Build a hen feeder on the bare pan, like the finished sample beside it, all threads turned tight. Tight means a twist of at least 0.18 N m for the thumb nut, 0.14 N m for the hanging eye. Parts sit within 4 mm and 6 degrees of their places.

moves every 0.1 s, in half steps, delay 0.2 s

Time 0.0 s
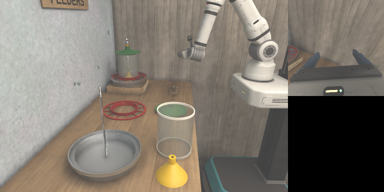C522 R572553581499506600593464503110e604462524

hold
B500500503
B500500509
B500500520
B500500534
R499500498 B500501547
B500501559
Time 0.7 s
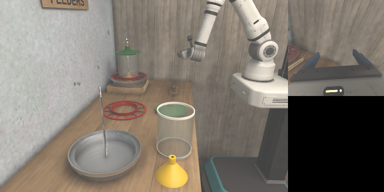C522 R571553579497506600593464505110e604462523

R499500498 B500501571
B500502582
R501500497 B501503592
R499500496 B501504600
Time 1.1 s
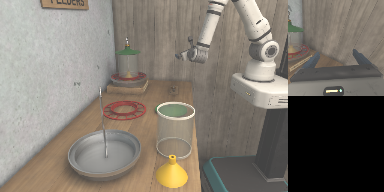C522 R565553567486506599592464515110e605462516

B501504605
B501506610
R500500500500498500500 B502509612
R499500496 B501509616
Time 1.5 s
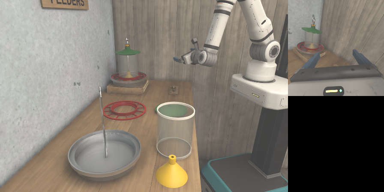C522 R558553544465506594587464534110e607462503

B502511619
B503515612
B504516610
B503515606
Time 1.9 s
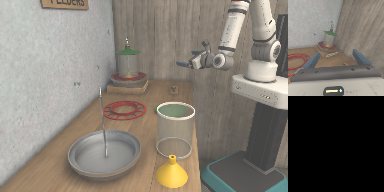C522 R557553516443506582575464555110e614462489

B505519596
R500502494 B505521578
B502518566
R497498516 B502520561
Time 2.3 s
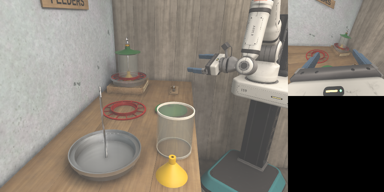C522 R562553485424506565559464573110e625462474

B502523549
B499521540
B498522535
R501498504500502500500 B499524523
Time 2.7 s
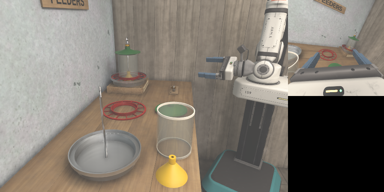C522 R567553469415506553548464580110e631462466

hold
R499500503 B502524507
R498500505 B508525502
B516525494
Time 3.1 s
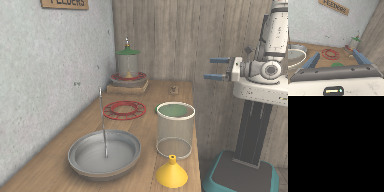C522 R569553464413506549544464582110e635462464

B523524485
B529523483
R498500501 B535523482
B540522482
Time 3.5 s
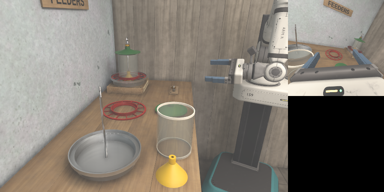C522 R566553454412506546541464584110e633462457

B544521482
B547521482
B549520482
B550519482
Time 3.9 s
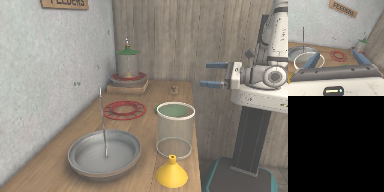C522 R557553439411506546541464584110e624462442

B549519482
B546518481
B543518481
B539517481
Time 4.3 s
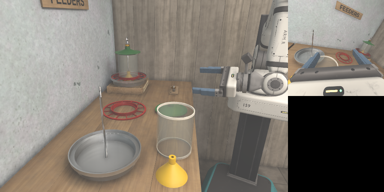C522 R545553419411506546541464584110e611462421

B533517481
B526516481
B519516481
B512516481
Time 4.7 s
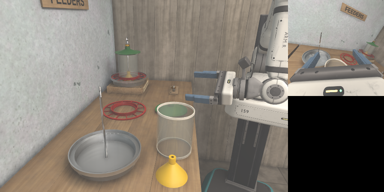C522 R537553406411506546541464584110e603462408

hold
hold
hold
hold
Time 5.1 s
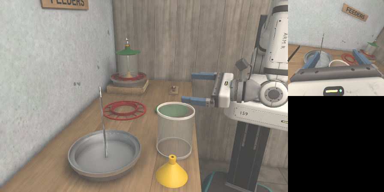C522 R534553405412506548542464583110e600462405

hold
hold
hold
hold
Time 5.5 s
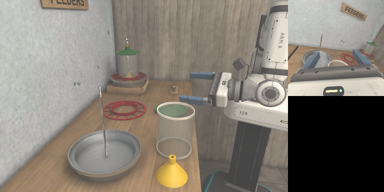C522 R534553406413506548543464583110e599462406

hold
hold
R500512496494498496460 B500500500
R500528489488496492460
R501548478480494486460
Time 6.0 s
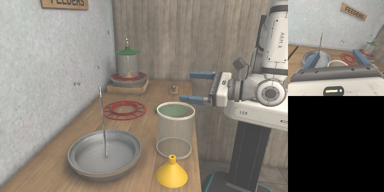C522 R534553406413506548543464583110e599462406

R502560476474494482500
R506566470471492479460
R504568460472492476462
R505566456471494474500
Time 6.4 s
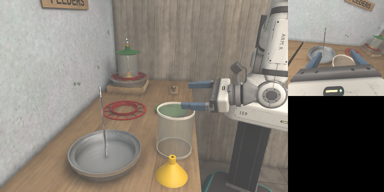C522 R534561402412519544538471588091e599463404

R504564458471496473500
R499568462471496473500
R496572465472496472500
R493572470474498471500
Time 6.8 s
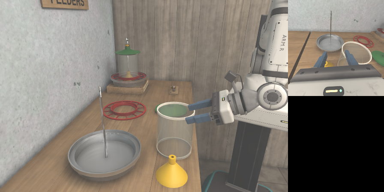C522 R535575395416542534530484594055e599464404

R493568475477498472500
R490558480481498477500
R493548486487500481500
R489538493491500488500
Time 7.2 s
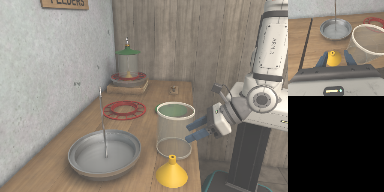C522 R534590388426562524527496596053e594466403

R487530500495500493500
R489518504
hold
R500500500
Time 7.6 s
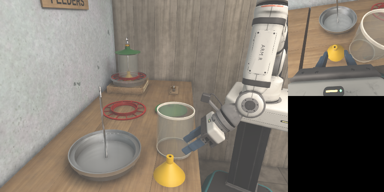C522 R532598387432571519527500596053e589469402

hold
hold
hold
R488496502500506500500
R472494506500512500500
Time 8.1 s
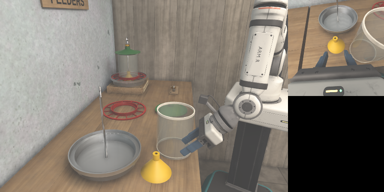C522 R531599387432571519527500596053e588470401

R451494505500522500500
R436496507500530500500
R436508507500532500500
R445524512500530500500
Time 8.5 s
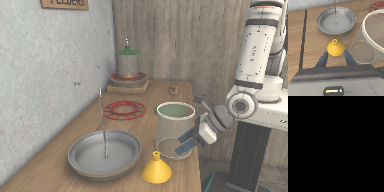C522 R526598387434571524534500594053e585471402

R457536516500520500500
R466540517501510502500
R473540519
R478538515
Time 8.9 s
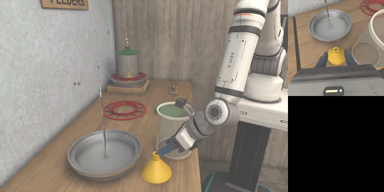C522 R514602389440571537552499585053e577478400

R481534513
R483528511498500501460
R489518506498500501460
R496506501500500500460
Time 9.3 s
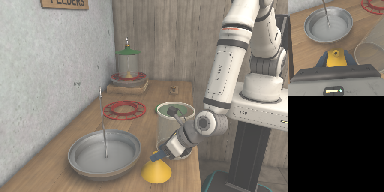C522 R509610392440570538553499585053e571484399

R501500502500500500467
hold
hold
R500500500
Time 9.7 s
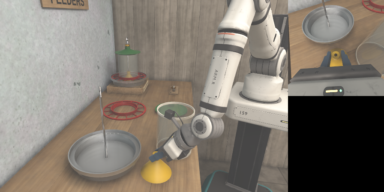C522 R508613393440570538554500584028e569486399

hold
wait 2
R500480500
R500456500
R503426501500494500500
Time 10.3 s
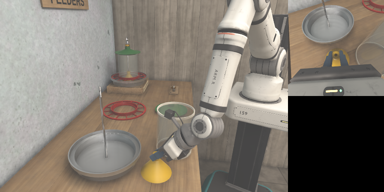C522 R508613393440570538553500584022e569486399

R503406503500490500500
R497392510500488500500
R484388514500486500500
R472392521500486500500
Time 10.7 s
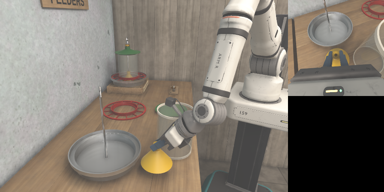C522 R508597393439571535549500587022e577472407

R462394525501484502500
R457396529501484502500
R454398530501486502500
R452398531501486502500
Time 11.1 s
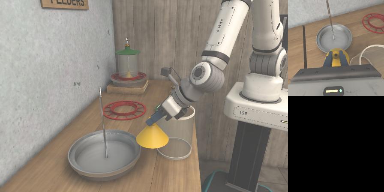C522 R504578397436571529541500591022e583463418

R453398528503486501500
R457396527503486501500
R458396524500486500500
R462402523500486500500
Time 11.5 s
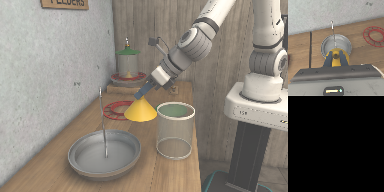C522 R494558403433571523532500595022e590455430

R465412521501488502500
R476434515501490502500
R482454509
R491478503500496500500
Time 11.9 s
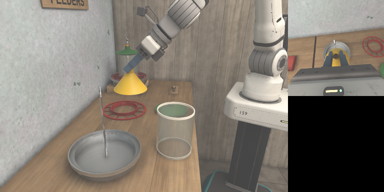C522 R486538407431571516523500597022e596451439

R496492501
hold
hold
hold
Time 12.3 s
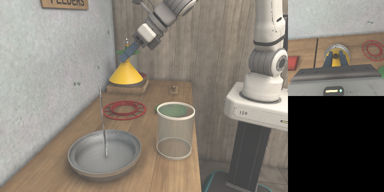C522 R484533408431571514519500598022e598450441

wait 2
R484500502
R462500506
R431502511
R415504512
R417506512
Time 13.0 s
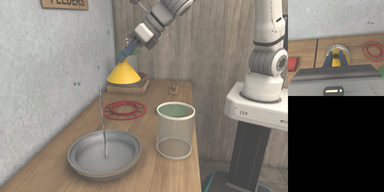C522 R479533409431571514519500598022e592452439

R431510509
R457518505
R480528503
R496530501
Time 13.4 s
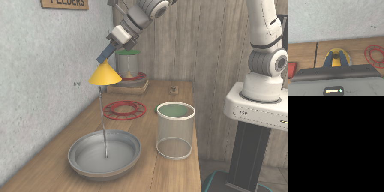C522 R465534410431571514520500598022e583456438

R502526499
R502514499
hold
hold
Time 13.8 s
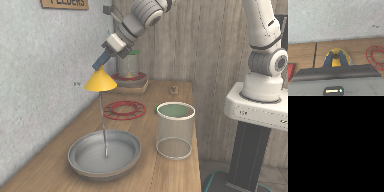C522 R462540411431571514520500598022e580458437

R500526500
R500550500
R499588498
R497630497
